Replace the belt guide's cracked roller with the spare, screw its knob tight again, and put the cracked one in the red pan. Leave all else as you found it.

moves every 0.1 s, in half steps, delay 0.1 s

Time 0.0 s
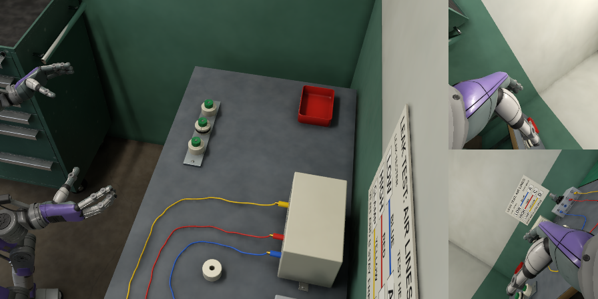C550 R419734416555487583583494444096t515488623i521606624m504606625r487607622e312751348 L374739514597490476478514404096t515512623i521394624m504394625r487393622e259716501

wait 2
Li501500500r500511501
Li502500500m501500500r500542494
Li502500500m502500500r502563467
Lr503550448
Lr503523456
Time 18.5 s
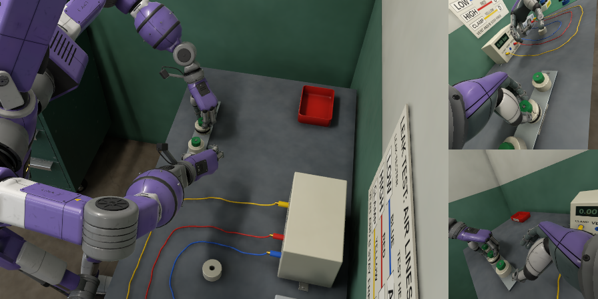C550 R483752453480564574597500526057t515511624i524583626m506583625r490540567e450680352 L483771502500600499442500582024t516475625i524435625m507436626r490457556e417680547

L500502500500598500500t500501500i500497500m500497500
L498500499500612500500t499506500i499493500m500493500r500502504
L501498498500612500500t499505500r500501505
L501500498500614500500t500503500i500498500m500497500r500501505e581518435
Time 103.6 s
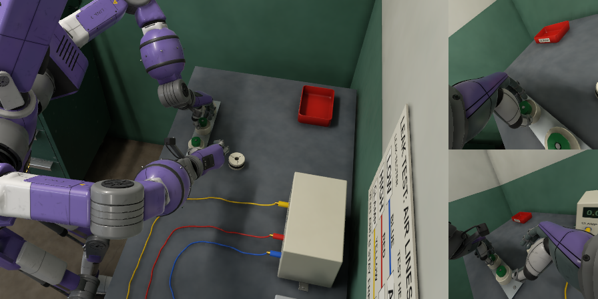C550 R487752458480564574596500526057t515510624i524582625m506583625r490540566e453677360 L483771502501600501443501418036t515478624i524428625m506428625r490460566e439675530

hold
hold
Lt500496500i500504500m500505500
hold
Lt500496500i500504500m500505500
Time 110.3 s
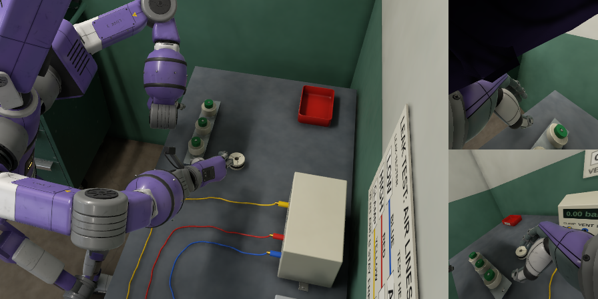C550 R490752446489564576599500514057t515510624i524582625m506583625r490540566e444677354 L464756507545570556578500437041t515481624i524426626m506425625r490460566e458678516

B503518426
B503519424
B503519424
B503518426
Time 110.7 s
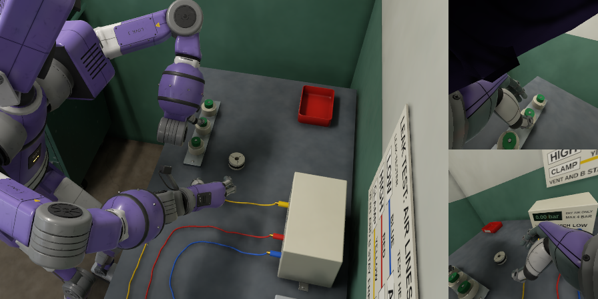C550 R493752426506564577600500492057t515510624i524582625m506583625r490540566e428677346 L480756491556570545563500422041t515481624i524426626m506425625r490460566e476678502

B503517431
B502515440
B502513449
B501510459
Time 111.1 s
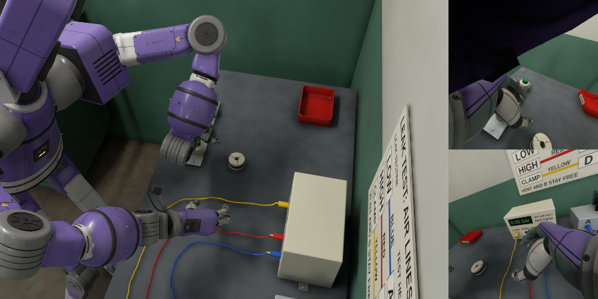C550 R492752407522564574596500472057t515510624i524582625m506583625r490540566e412677342 L492756473564570533545500411041t515481624i524426626m506425625r490460566e491678484

B501507471
B501504485
hold
hold
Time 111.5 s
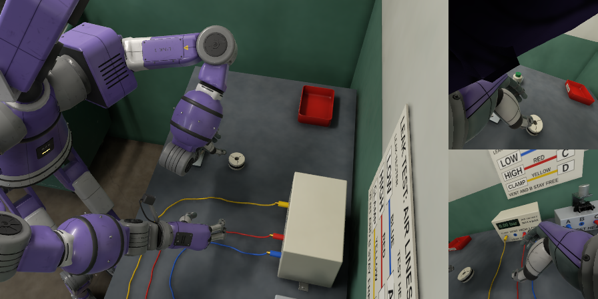C550 R490752398528564571593500463057t515510624i524582625m506583625r490540566e404677341 L497756465567570526537500407041t515481624i524426626m506425625r490460566e496678475

hold
hold
hold
L506510502t500503500i500497500m500497500
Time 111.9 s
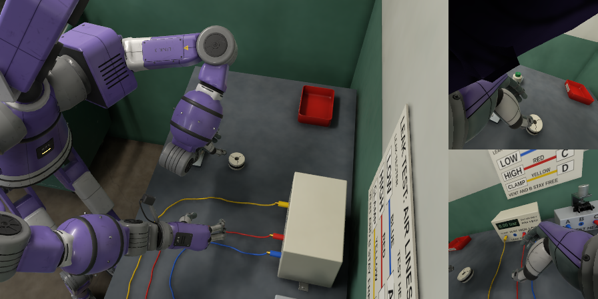C550 R490752398528564571593500463057t515510624i524582625m506583625r490540566e404677341 L496756465567570526537500407041t515481624i524426626m506425625r490460566e496678475

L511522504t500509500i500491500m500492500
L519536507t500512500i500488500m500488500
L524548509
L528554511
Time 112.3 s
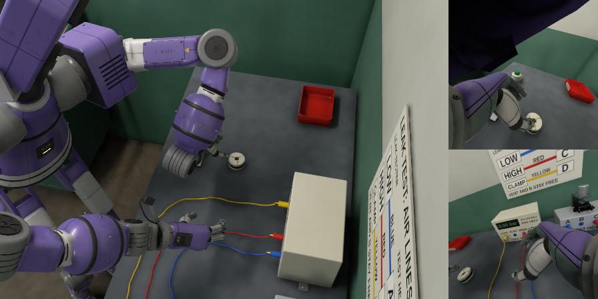C550 R490752398528564571593500463057t515510624i524582625m506583625r490540566e404677341 L499761465567570527537500407056t515488624i524417626m506418625r490460566e497680475

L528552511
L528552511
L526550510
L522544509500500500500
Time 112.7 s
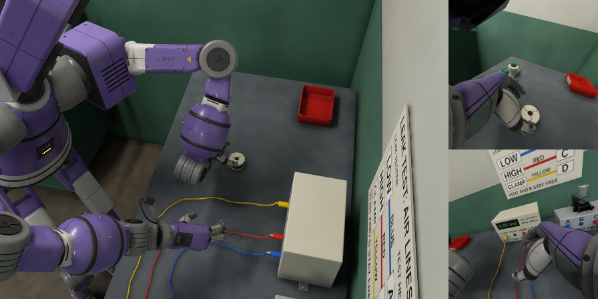C550 R490752398528564571593500463057t515510624i524582625m506583625r490540566e404677341 L505772468567570527537500407065t515493624i524413626m506413625r490460566e497686474

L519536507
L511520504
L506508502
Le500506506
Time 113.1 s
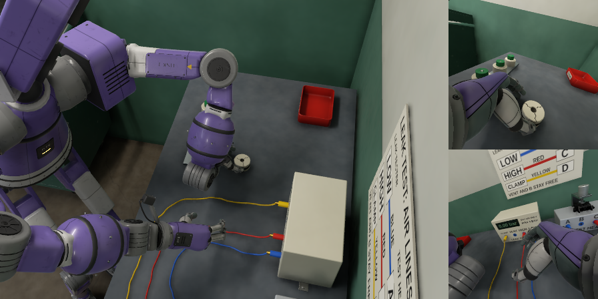C550 R490752398528564571593500463057t515510624i524582625m506583625r490540566e404677341 L509780469567570527537500407066t515494624i524413626m506413625r490460566e497691472

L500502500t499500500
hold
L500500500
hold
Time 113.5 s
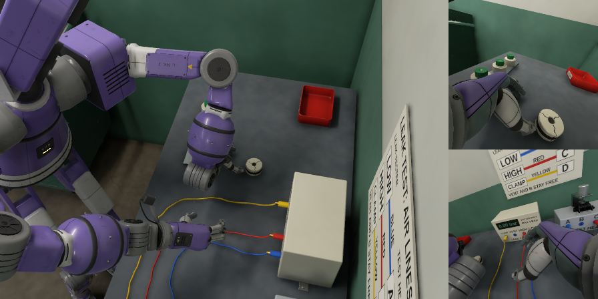C550 R490752399528564571593500463057t515510624i524582625m506583625r490540566e404677341 L509780469567570527537500407066t515494624i524413626m506413625r490460566e497691473

hold
L501496498500504500500t500502500i500498500m500498500
L502494494500512500500
L507494492500522500500i500498500
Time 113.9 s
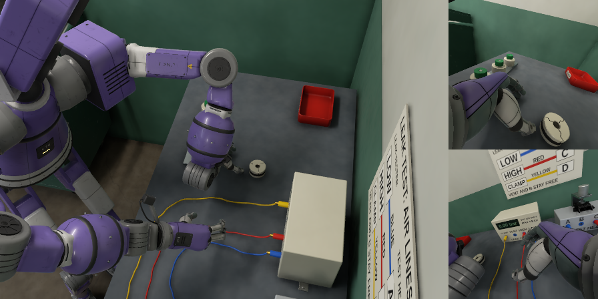C550 R490752399528564571593500463057t515510624i524582625m506583625r490540566e404677341 L509780469567570525535500406068t515495624i524412626m506412625r490460566e497691473

L511496489500530500500
L518496486500536500500
L523498485500538500500
L534502485500536500500
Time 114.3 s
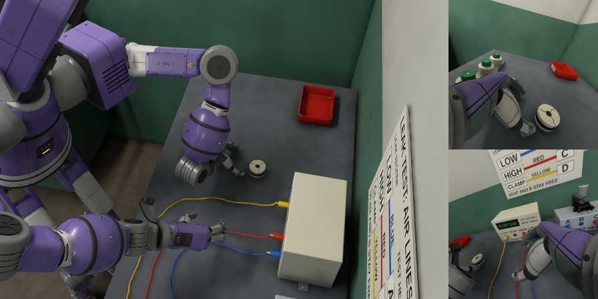C550 R490752398528564571593500463057t515510624i524582625m506583625r490540566e404677341 L513779466571570509512500401070t515496624i524411626m506411625r490460566e497689473

L544504487500530500500
L551506490500520500500
L547504494
L529502496500502500500
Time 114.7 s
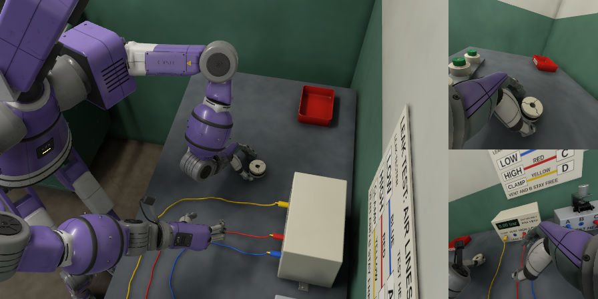C550 R490752398528564571593500463057t515510624i524582625m506583625r490540566e404677341 L522780463572570496494500400070t515496624i524411626m506411625r490460566e497687473

L513502499
hold
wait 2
Lt500494500i500504500m500505500
hold
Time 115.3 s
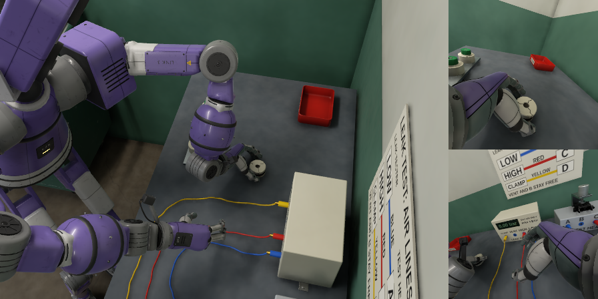C550 R490752398528564571593500463057t515510624i524582625m506583625r490540566e404677341 L525780463572570495493500400070t515496624i524411626m506411625r490460566e497686474

Li500504500m500505500
Lt500495500i500504500m500505500
Lt500495500i500504500m500505500
Li500504500m500505500
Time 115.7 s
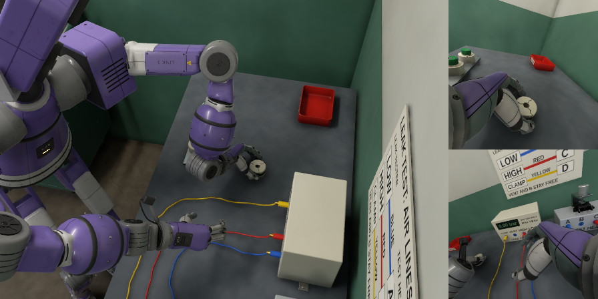C550 R490752399528564571593500463057t515510624i524582625m506583625r490540566e404677341 L525780463572570495493500400058t515490624i524416626m506417625r490460566e497686474

Lt500496500i500505500m500505500
Lt500496500i500505500m500505500
Lt500496500i500505500m500505500
Lt500501500i500506500m500499500
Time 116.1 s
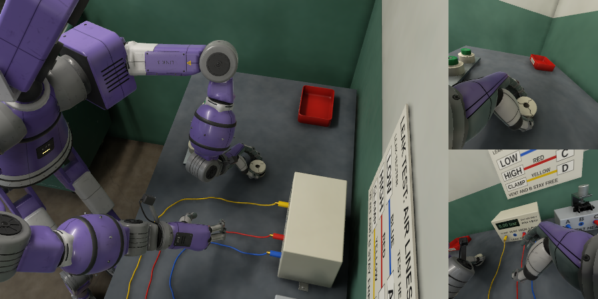C550 R490752398528564571593500463057t515510624i524582625m506583625r490540566e404677341 L525780463572570495493500400048t515485624i524422626m506423625r490460566e497686474

Li500506500m500499500
Lt501495499i500502499m500503499
Lt501484498i499504499m500507499r500500497
Lt502476496i499508498m500511497
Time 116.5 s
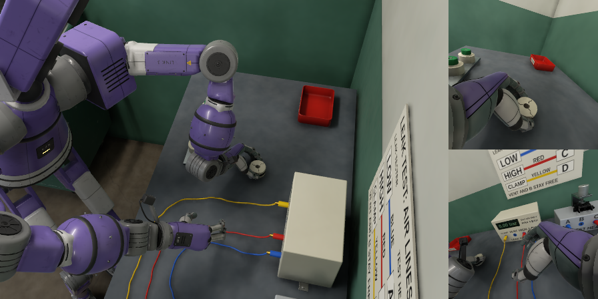C550 R490752399528564571593500463057t515510624i524582625m506583625r490540566e404677341 L525780463572570495493500400047t515486624i524425626m506423625r490460566e497686474

L500492500i499510498r500500497
L500480500t501478496i499512498m500512497r500500497
L508462507r500500497
L520444520500502500500r500500497
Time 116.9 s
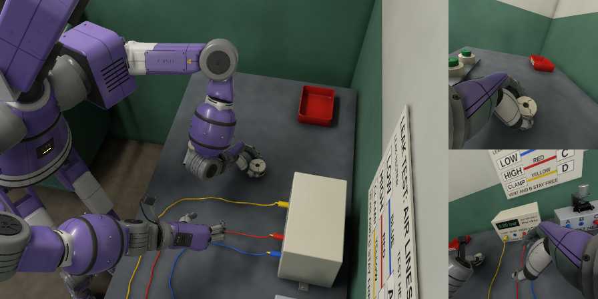C550 R490752398528564571593500463057t515510624i524582625m506583625r490540566e404677341 L525778463571570495493500400044t515483624i524425625m506425625r490460562e497685474

Re500498500 L538436540500506500500t502477495i499510498r500499497e489448579
L556440562499508502500
L568450575499508502500r500499497
L570460580501510503500
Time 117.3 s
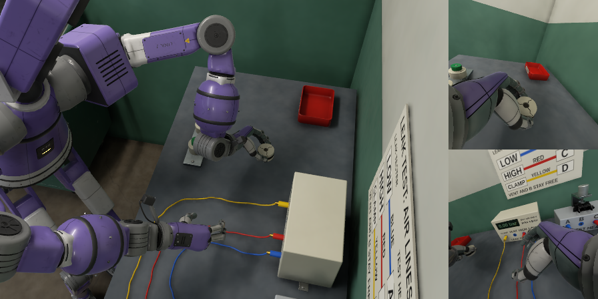C550 R490752398528564572593500463057t515510624i524582625m506583625r490540566e404677341 L532766471571570493490500401043t515483624i524426625m506425625r490459559e494675490

L573468584501510503500
L575474584501510503500r500499499
L575480584502510501500e470490555
L576484587502510501500e474488541
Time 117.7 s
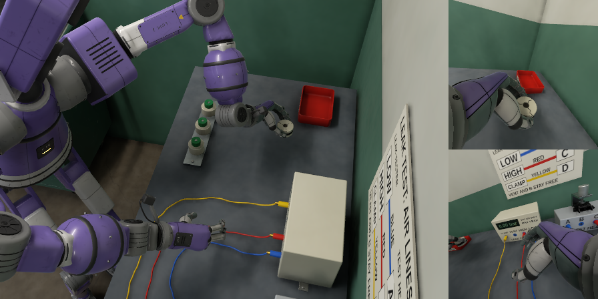C550 R490752399528564572593500463057t515510624i524582625m506583625r490540566e404677341 L548759488568572487482499402043t515483624i524425625m506425625r490458556e486670510

L574490586501510503500e480492529
L576494587501510503500e488502519
L578500588502510501500e498516512
L575510584502510501500e503530508
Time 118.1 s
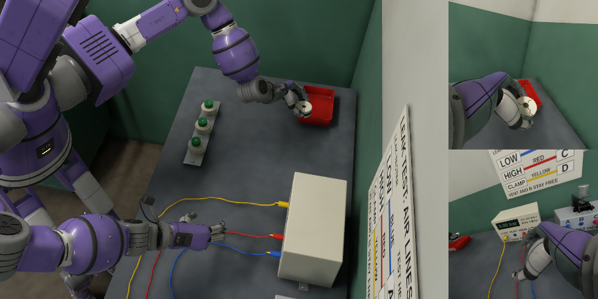C550 R490752398529564571593500463057t515510624i524582625m506583625r490540566e404677341 L564757506565574482474499403043t515483624i524425625m507425625r490458556e482669516

L568518575501510503500
L557530565
L537532542500504500500
L519528522
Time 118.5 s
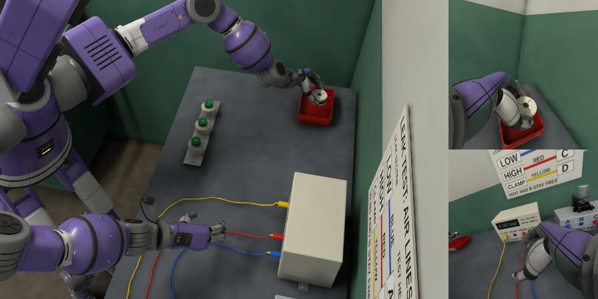C550 R490752399528564571593500463057t515510624i524582625m506583625r490540566e404677341 L578761522562575478468499405043t515483624i524425625m507425625r490458556e484678517

L508518507501500498500
hold
hold
hold
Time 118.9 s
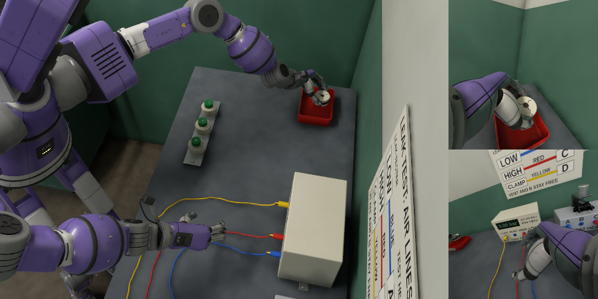C550 R490752398528564571593500463057t515510624i524582625m506583625r490540566e404677341 L580766525562575478467500406043t515483624i524425625m507425625r490458556e485682516

L507504505
L512510507
L511526504
L507542503
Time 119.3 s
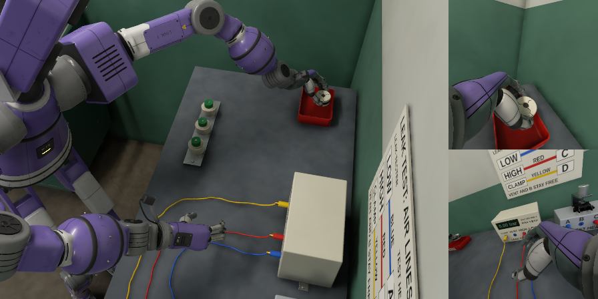C550 R490752399528564571593500463057t515510624i524582625m506583625r490540566e404677341 L581767526562575478467500406043t515483624i524425625m507425625r490458556e486684515

L504548501
L500548500
L500536500
L497524501
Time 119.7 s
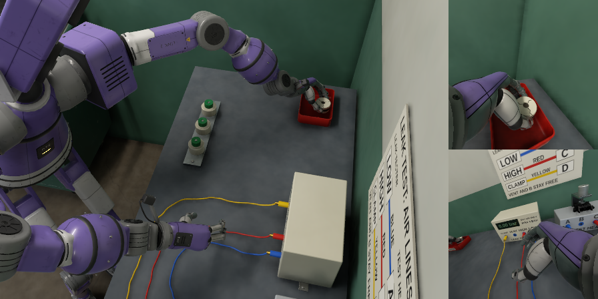C550 R490752398528564571593500463057t515510624i524582625m506583625r490540566e404677341 L582776526562575478467500406043t515483624i524425625m507425625r490458556e489691509

hold
L500502500
hold
hold
